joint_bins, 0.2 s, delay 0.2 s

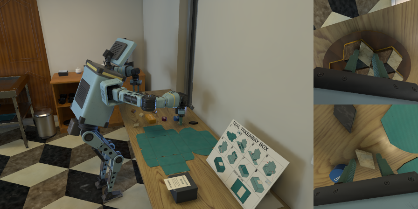R joints 118 75 -98 88 -89 84 -135, 480 -531 22, 0 0 -100, -55 -84 0, 52. L joints 107 48 -80 114 86 -96 -68, 461 220 46, -1 1 -100, 73 -68 -1, 35. Torso joints 411. Base. Camera -517 -1827 880, 47 79 -40, 86 -51 0

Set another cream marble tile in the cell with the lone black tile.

128 128 128 128 128 128 128 58 128 128 128 128 128 128 128 115 128 128 128 128
